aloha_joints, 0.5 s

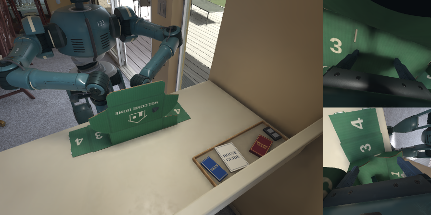R joints 90 21 -90 76 -74 100 -28, 468 -81 101, -31 2 -95, -95 10 31, 110. L joints 94 21 -109 85 -85 73 -118, 494 77 15, 0 0 -100, 0 -100 0, 100. Torso joints 397. Base. Camera 1060 -176 646, -63 40 -66, 51 86 3
[1.638, 0.369, -1.897, 1.483, -1.477, 1.277, -2.051, 0.91, 1.578, 0.360, -1.569, 1.321, -1.293, 1.740, -0.486, 1.00, 0.397, 0.000, 0.000, 0.000]

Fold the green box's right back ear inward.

[1.608, 0.358, -1.911, 1.460, -1.489, 1.254, -2.060, 0.91, 1.578, 0.407, -1.597, 1.470, -1.413, 1.630, -0.411, 0.87, 0.396, 0.000, 0.000, 0.000]
